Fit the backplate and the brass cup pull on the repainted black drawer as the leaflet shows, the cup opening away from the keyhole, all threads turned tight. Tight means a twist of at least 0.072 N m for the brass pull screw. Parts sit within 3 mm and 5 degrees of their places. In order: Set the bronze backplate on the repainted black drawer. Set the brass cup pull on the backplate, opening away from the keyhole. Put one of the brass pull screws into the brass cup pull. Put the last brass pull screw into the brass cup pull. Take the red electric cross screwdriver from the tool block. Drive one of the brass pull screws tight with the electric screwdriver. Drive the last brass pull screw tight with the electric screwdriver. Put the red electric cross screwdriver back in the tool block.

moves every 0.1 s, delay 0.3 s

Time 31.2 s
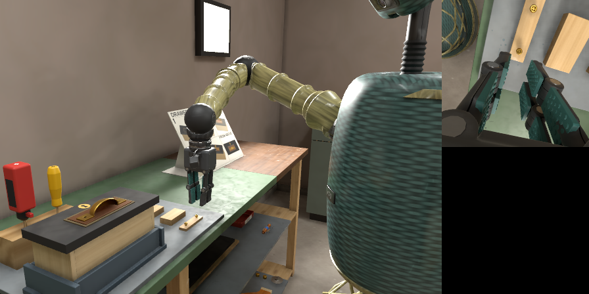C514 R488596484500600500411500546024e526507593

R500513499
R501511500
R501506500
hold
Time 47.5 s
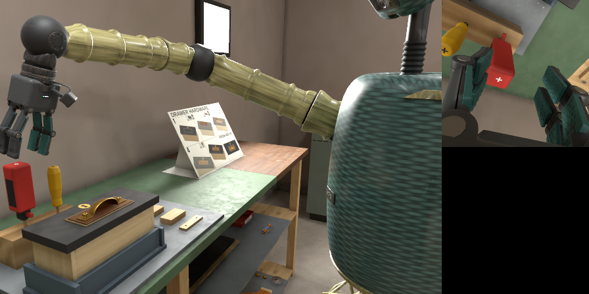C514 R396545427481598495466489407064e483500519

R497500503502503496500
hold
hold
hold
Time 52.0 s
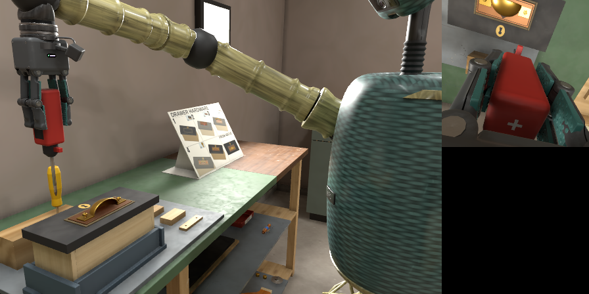C514 R422527413500600501453500412042e487488512

R517502490
R507501496499500499500
hold
R500499500
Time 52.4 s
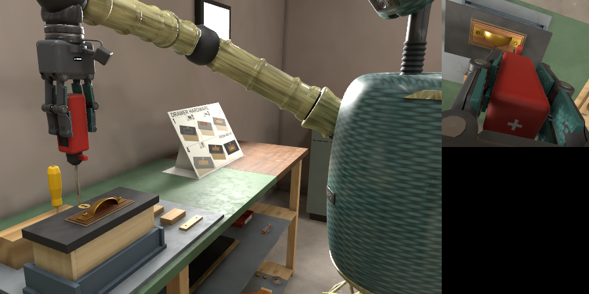C514 R434529406500600501453501412042e488487512

hold
hold
R502503501500500501500
R503508503499500501500
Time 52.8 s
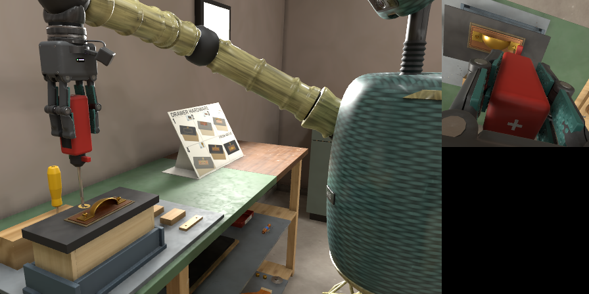C514 R435529406501600500453500412042e488487513

R502508502
R500507501
R500507500
R500507500
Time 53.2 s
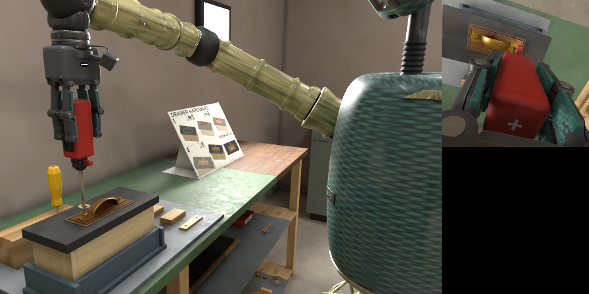C514 R436532407500600499453499412042e487488515

R500507500
hold
R499508500
hold
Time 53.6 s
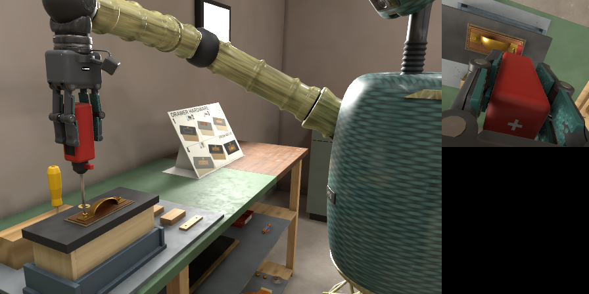C514 R436533407499600499453498412042e487489515

hold
hold
hold
hold
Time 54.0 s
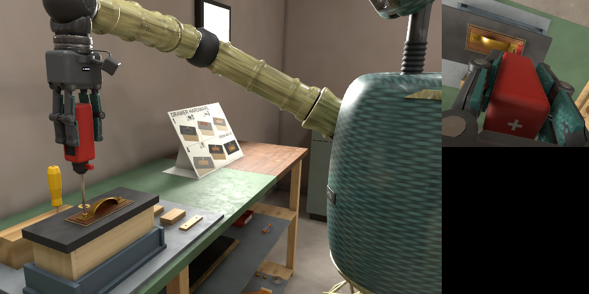C514 R436533407499600498453498412042e487489515

hold
hold
R499508500
hold
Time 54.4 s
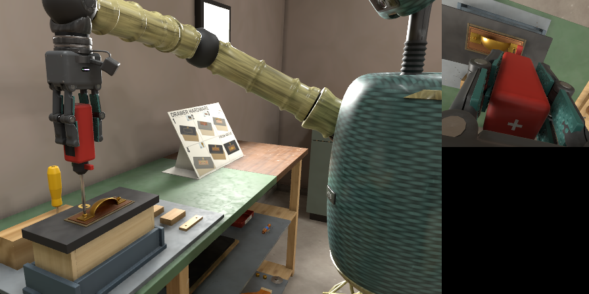C514 R436533407500600499453498412042e487489515

hold
hold
hold
hold
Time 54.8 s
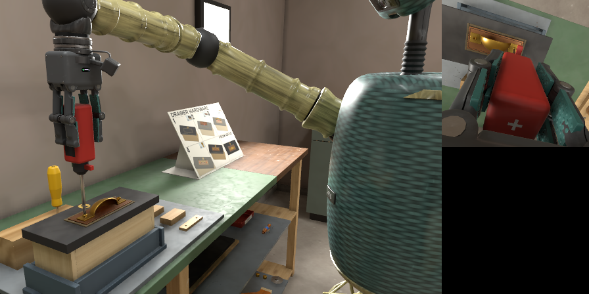C514 R436534407500600498453498412042e487489515

hold
hold
R500507500
hold
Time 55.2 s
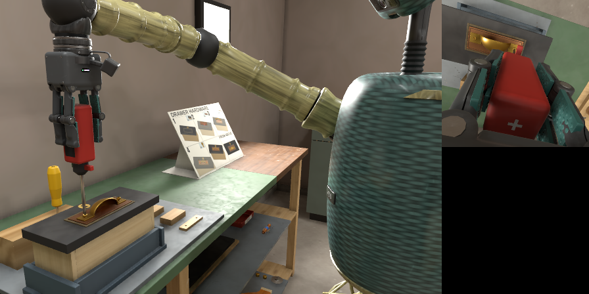C514 R436534407500600499453499412042e487489515

R499507500
hold
hold
R500507500
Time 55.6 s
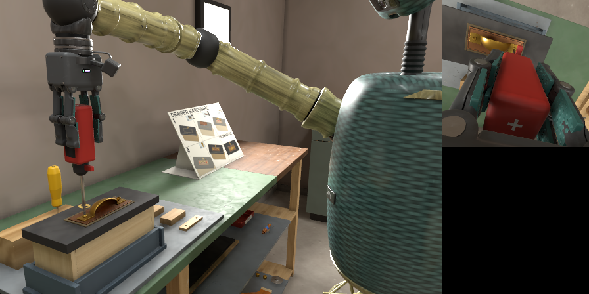C514 R436534407500600498453498412042e487489515

hold
hold
hold
hold
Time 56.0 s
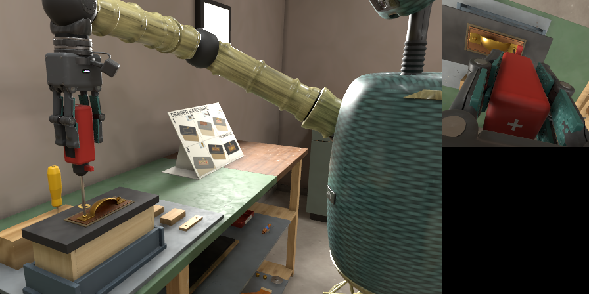C514 R436534407499600498453498412042e487489516

hold
hold
hold
R499506500
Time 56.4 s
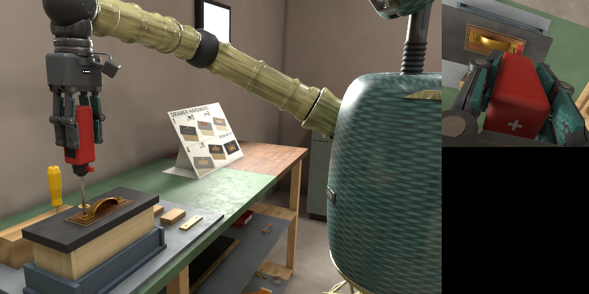C514 R436534407499600499453498412042e487489516

hold
hold
hold
hold
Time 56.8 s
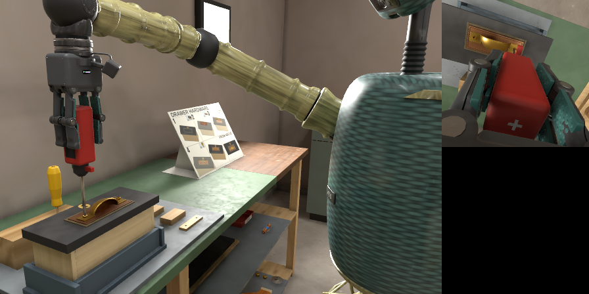C514 R436534407499600499455499411042e487489515

hold
hold
R499503500501499500500
R499500500501497500500
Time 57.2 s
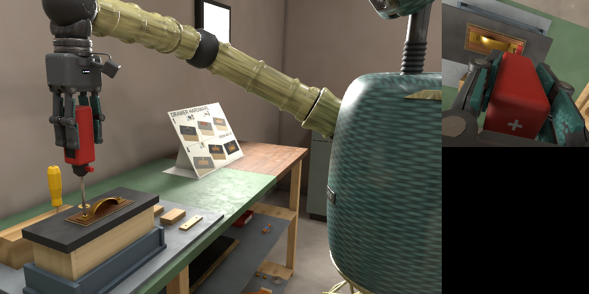C514 R436534407500600499454499411042e487489515

R500497500
R500494501500499500500
R500489501
R501484500
R503480503
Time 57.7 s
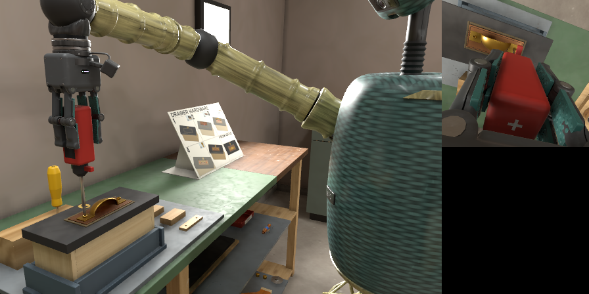C514 R435534407500600499457499410042e487489515

R506477509
R513483524
R520492536
R521500541
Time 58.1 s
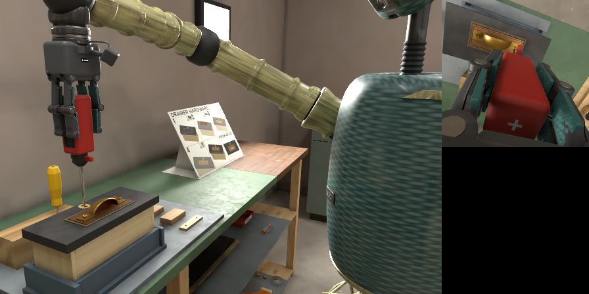C514 R436527408500600499457499410042e489486516

R519504537
R513510522
R506514510
R502510502
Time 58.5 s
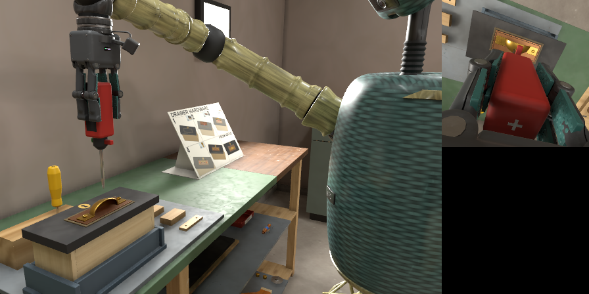C514 R444525423499600499457498410042e494485534

hold
hold
hold
R500504500
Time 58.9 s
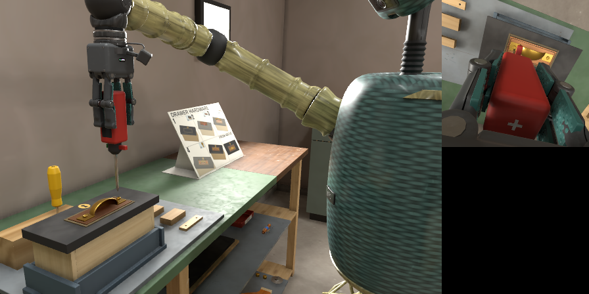C514 R446529428500600499457499410042e494487537

R500509500
R500510500
R500508500
R500507500
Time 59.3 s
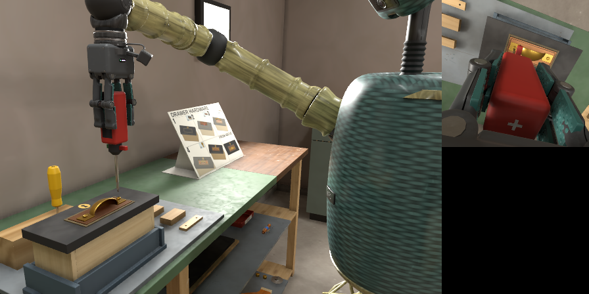C514 R446531428500600499457499410042e494488537

R500507500
R500508500
hold
R499508500
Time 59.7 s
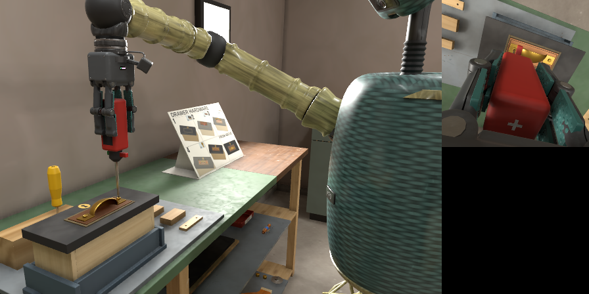C514 R447533428500600499457499410042e494489538

hold
hold
R499508500
hold
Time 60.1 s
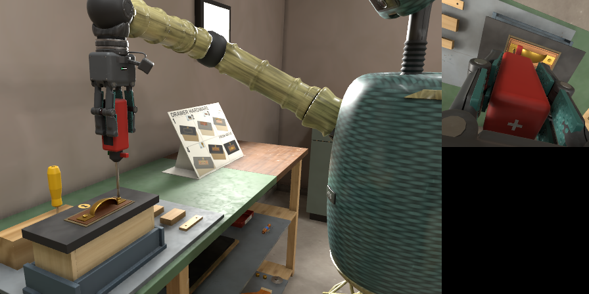C514 R447533428499600499457499410042e494489538

R499508500
hold
R499508500
R499508500
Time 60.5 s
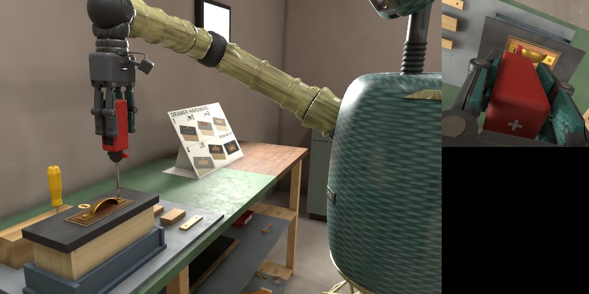C514 R447533428499600499457499410042e494489538

hold
R499508500
hold
R499508500
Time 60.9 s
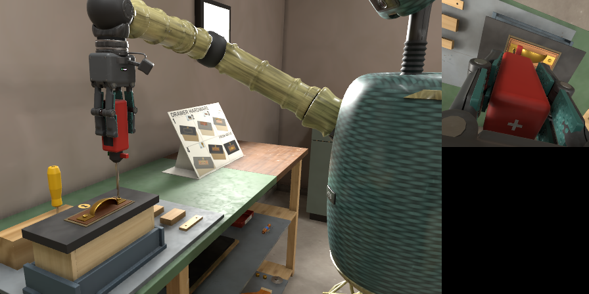C514 R447534428499600499457499410042e494489538

hold
hold
R499508500
hold
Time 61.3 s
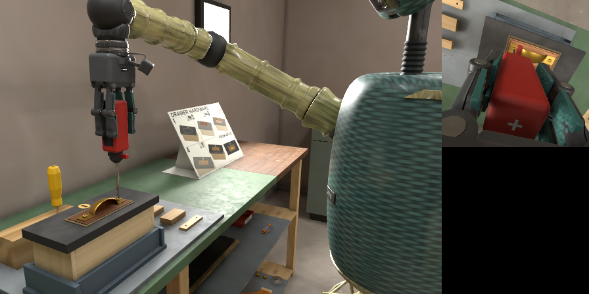C514 R447534428499600499457499410042e494489538

hold
hold
R499508500
hold
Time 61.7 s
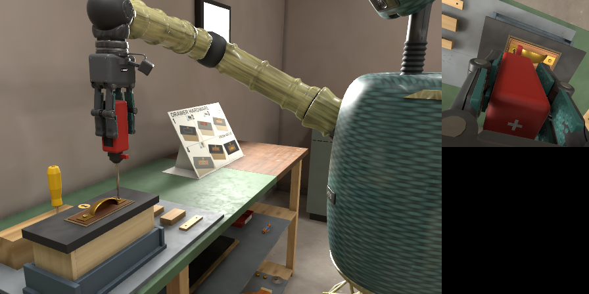C514 R447534428500600499457499410042e494489538

hold
hold
hold
hold
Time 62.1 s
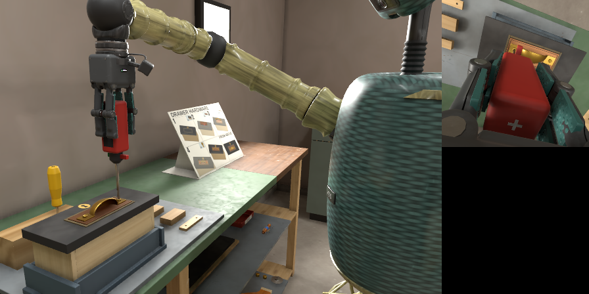C514 R447534428500600499457499410042e494489538

hold
hold
hold
hold
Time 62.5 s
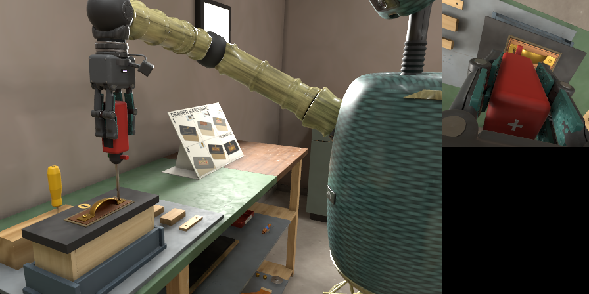C514 R447534428499600499457499410042e494489538

hold
hold
hold
R499503501500500499500
